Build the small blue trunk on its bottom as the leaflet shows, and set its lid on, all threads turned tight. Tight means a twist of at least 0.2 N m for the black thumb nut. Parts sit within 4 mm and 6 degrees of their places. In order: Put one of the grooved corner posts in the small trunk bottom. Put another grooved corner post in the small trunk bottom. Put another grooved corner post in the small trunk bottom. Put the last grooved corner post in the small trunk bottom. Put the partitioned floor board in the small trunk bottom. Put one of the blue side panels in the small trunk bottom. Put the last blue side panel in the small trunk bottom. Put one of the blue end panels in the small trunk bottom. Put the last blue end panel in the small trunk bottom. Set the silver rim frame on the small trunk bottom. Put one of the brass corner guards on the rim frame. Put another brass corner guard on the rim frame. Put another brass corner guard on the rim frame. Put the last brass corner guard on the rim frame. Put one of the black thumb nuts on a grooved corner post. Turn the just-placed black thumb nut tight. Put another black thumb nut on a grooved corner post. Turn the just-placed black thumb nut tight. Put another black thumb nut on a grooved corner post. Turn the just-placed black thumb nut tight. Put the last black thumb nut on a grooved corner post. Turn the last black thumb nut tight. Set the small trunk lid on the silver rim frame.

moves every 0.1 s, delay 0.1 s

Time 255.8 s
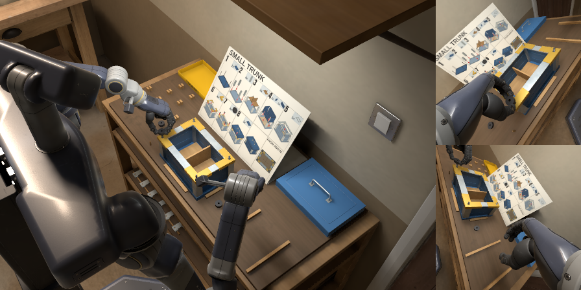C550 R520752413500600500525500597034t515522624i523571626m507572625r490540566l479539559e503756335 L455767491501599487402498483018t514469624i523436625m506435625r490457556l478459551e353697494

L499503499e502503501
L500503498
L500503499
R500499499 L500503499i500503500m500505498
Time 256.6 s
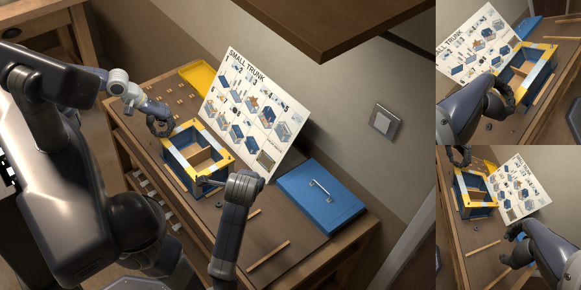C550 R520752413500600500525500597034t515522624i523571626m507572625r490540566l479539559e504756335 L455771491500599487401498484017t514469624i524437625m506435625r490457556l478459551e353699494

hold
Lt501494499i500502499m500504498
Lt500498500i500501500m500501500
Lt500501500i500499500m500499500
Lt500502500i500498500m500498500
Lt500504500i500496500m500497500
Lt500505500i500496500m500496500
Li500496500
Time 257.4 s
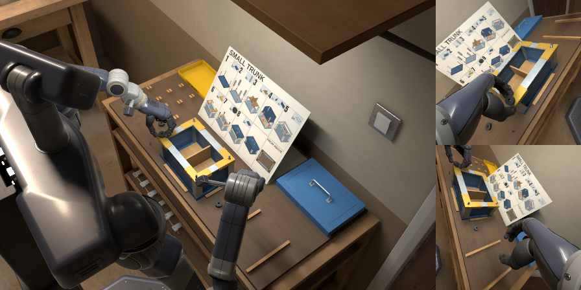C550 R520752413500600500525500597034t515522624i523571626m507572625r490540566l479539559e504756336 L455771491500599487401498484025t514472625i524433625m506432625r490457556l478459551e353699494

Lt500503500m500499500r500502502l500501502
Lr500501504l500501503
Lt501501500
L500500499501500500500t501504500i500497500m500497500r500501506l501501505
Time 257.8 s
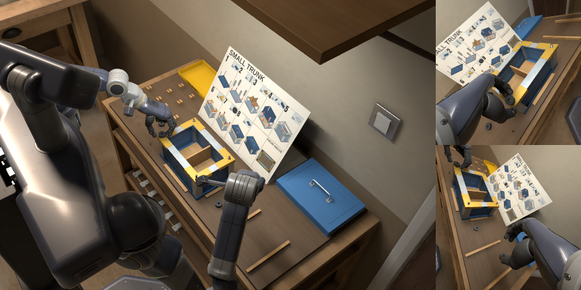C550 R520752413500600500525500597034t515522624i523571626m507572625r490540566l479539559e504756335 L455771491500599487401498484029t514475624i524430625m506431625r490459560l478460554e353699494

L500500499504500500500t501512500i500489500m500489500
L500499498507500500500t500511500r500501505l501501504
L501499497508500500500r500500502
L501499498508500500500r500500502e503500502
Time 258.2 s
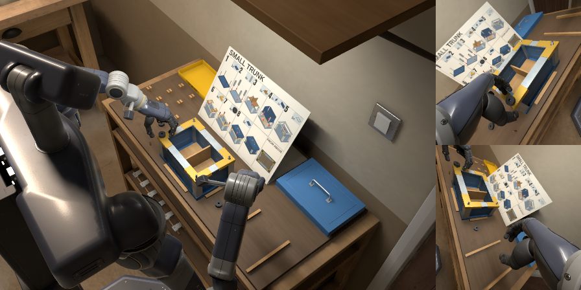C550 R520752413500600500525500597034t515522624i523571626m507572625r490540566l479539559e504756335 L455771491500600496401500484051t515486625i524420625m506420625r490460565l479461559e354699495

L500499499505500500500l500500501
hold
hold
hold
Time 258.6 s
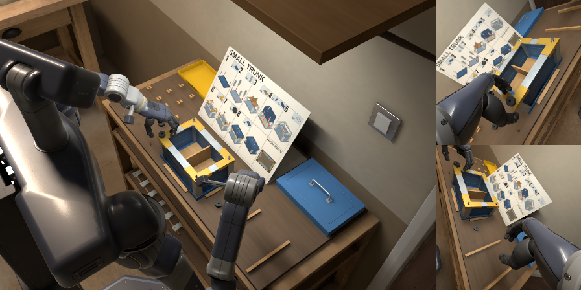C550 R520752413500600500525500597034t515522624i523571626m507572625r490540566l479539559e503756335 L455771491500600500401500484052t515487624i524420625m506420625r490460566l478461560e354699495

L511499506
L520499512
L518499511
L513499507
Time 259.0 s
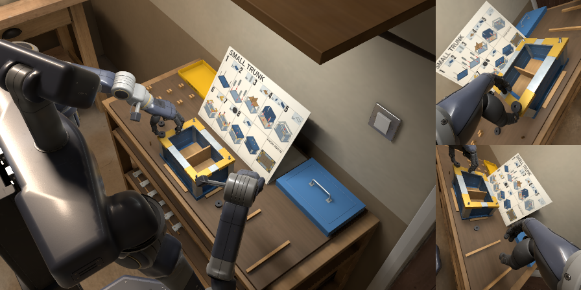C550 R520752413500600500525500597034t515522624i523571626m507572625r490540566l479539559e503756335 L461771495500600500401500484056t514491624i524420625m506420625r490460566l478461560e360700499

L512499501t501495500
L513499496
L511499492500499500500t503493500
L509499487t505493500e510502506
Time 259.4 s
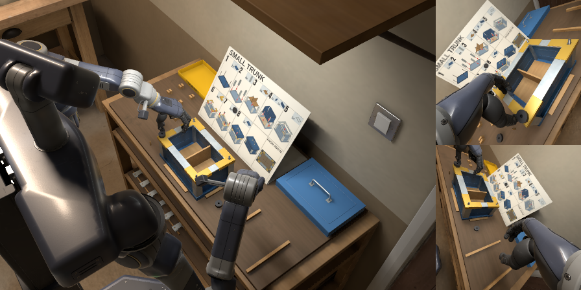C550 R520752413500600500525500597034t515522624i523571626m507572625r490540566l479539559e503756335 L466771496500600500401500484055t511490624i524420625m506420625r490460566l478461560e364701501

L504499484t507495500e506503503
L497499484t508499500
L491499486t507503500
L487500490t504504500
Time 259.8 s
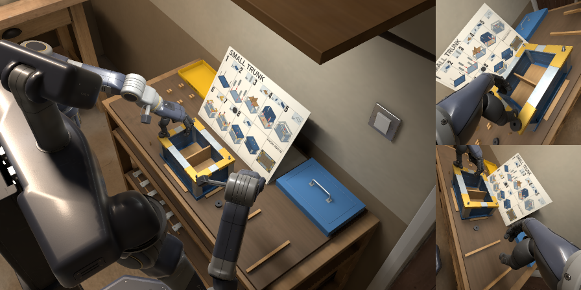C550 R520752413500600500525500597034t515522624i523571626m507572625r490540566l479539559e504756335 L467771491500600500401500483047t517481624i524420625m506420625r490460566l478461560e366702502

L487500496t501506501
L488500502t498504501
L491500506t496503500
L493500510t494502500
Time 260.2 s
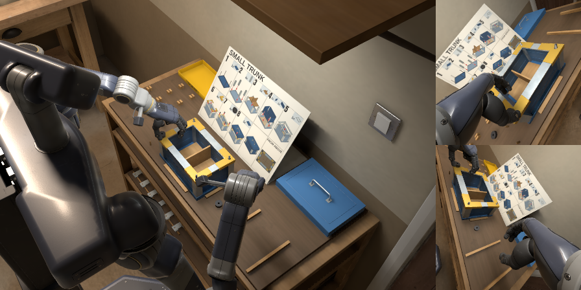C550 R520752413500600500525500597034t515522624i523571626m507572625r490540566l479539559e503756335 L461771490500600500401500483052t520487625i524420625m506420625r490460566l478461560e360701499

L497500512
L501499513t492499500
L505499511t492496500e508493505
L509500508t494494499
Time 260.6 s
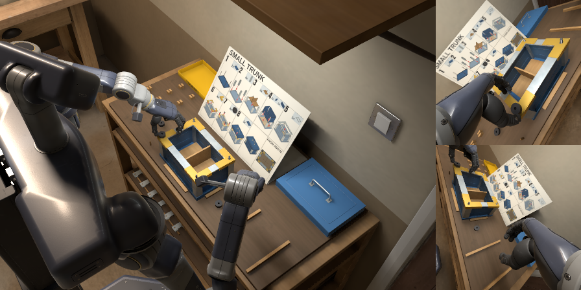C550 R520752413500600500525500597034t515522624i523571626m507572625r490540566l479539559e504756336 L461771495499600500401500483057t513492625i524420625m506420625r490460566l478461560e361699500

L512500502t498493499
L513499497
L511499492t502497500
L507499489t503498501
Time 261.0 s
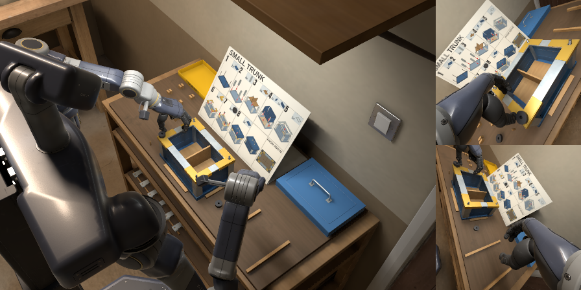C550 R520752413500600500525500597034t515522624i523571626m507572625r490540566l479539559e504757336 L467771495500600500401500483050t509485623i524420625m506420625r490460566l478461560e365700502

L502499486t505500501
L497499486t506502501
L492500487500499500500t507505501
L487500490t507507501
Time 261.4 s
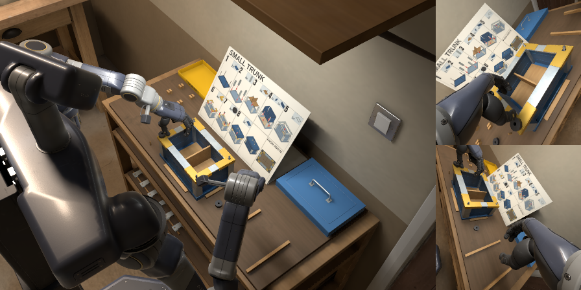C550 R520752413500600500525500597034t515522624i523571626m507572625r490540566l479539559e504757336 L467771490500600500401500483044t513479624i524420625m506420625r490460566l478461560e365702502

L485501495t505510501
L486501501t501511500
L489500507t498509500
L492500510t497505500
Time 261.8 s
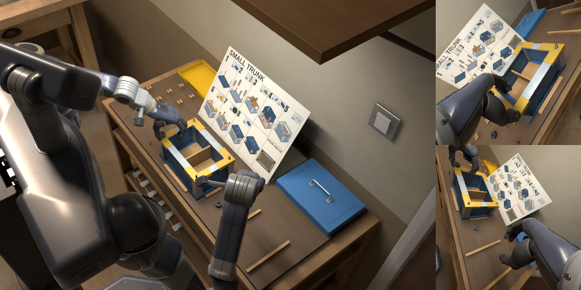C550 R520752412500600500525500597034t515522624i523571626m507572625r490540566l479539559e504757336 L461771490500600500402500482054t520489624i524420625m506420625r490460566l478461560e360701499

L497500512t496502500
L501500511t496500500e503492502
L505499509t496497500
L508499506t498496500
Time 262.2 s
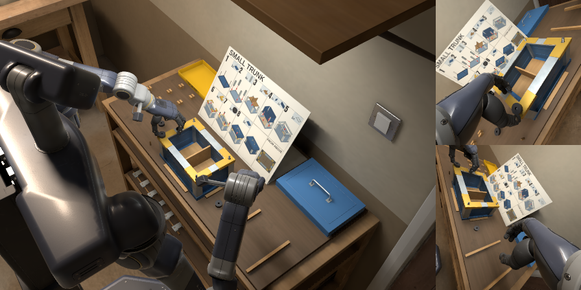C550 R520752413500600500525500597034t515522624i523571626m507572625r490540566l479539559e503756335 L461771495500600500402500482059t515493624i524420625m506420625r490460566l478461560e361698500

L511500501t499494500
L513499497t500494500
L512499492t502493500
L508499488t505492500
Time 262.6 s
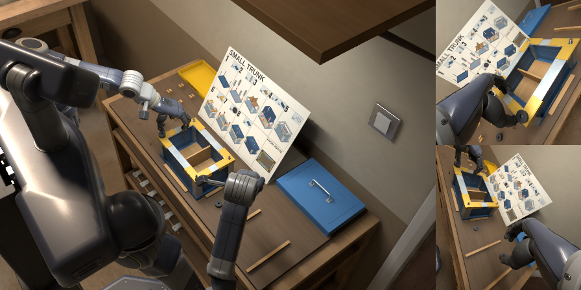C550 R520752413500600500525500597034t515522624i523571626m507572625r490540566l479539559e503756335 L466771496500600500402500483055t509490624i524420625m506420625r490460566l478461560e366700502

L503499485t507493500
L498499483t508497500
L492500485t508501500
L487500489500499500500t506505501
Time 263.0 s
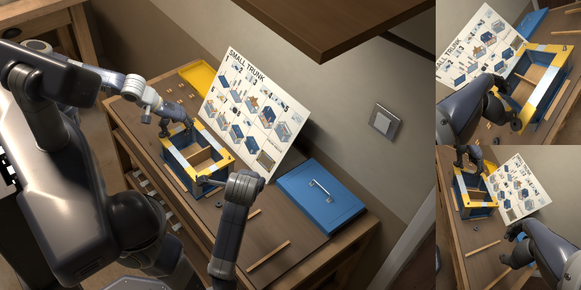C550 R520752413500600500525500597034t515522624i523571626m507572625r490540566l479539559e503756335 L467771491500600500401500483045t514479623i524420625m506420625r490460566l478461560e366701503

L486500496t503507501e489495495
L485501501t500507501
L480500504t498506500
L475500506t497505500
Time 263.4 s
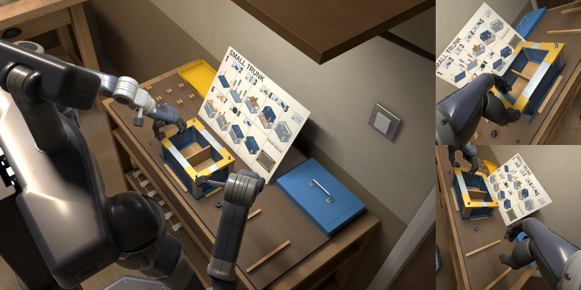C550 R520752413500600500525500597034t515522624i523571626m507572625r490540566l479539559e504756335 L459771490500600500402500482052t519486624i524420625m506420625r490460566l478461560e359699498

L482500503t496502500
Lt497499500
hold
hold
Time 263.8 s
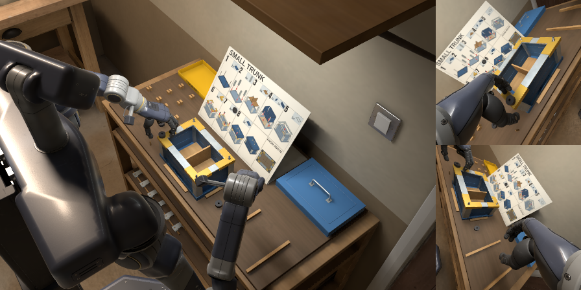C550 R520752413500600500525500597034t515522624i523571626m507572625r490540566l479539559e503756335 L455771491500600500402500482053t515488624i524420625m506420625r490460566l478461560e355697496

L500499499
hold
L505499502
L516499510
